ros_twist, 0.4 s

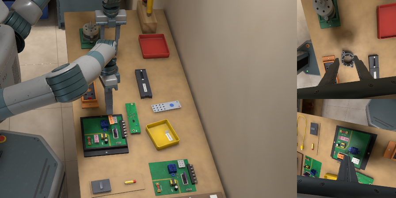R 521 -35 898, 13 -32 -94, -37 87 -34, 0. L 459 330 928, 0 0 -100, 96 29 0, 50. Camera 670 -1150 2207, 0 68 -73, 99 11 10

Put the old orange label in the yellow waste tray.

right_twist: {linear: {x: 0.235, y: 0.004, z: -0.001}, angular: {x: -0.10, y: -0.07, z: 0.17}}
right_gripper: {position: 0.000}
left_twist: {linear: {x: 0.000, y: 0.000, z: 0.000}, angular: {x: 0.00, y: 0.00, z: 0.00}}
left_gripper: {position: 0.050}
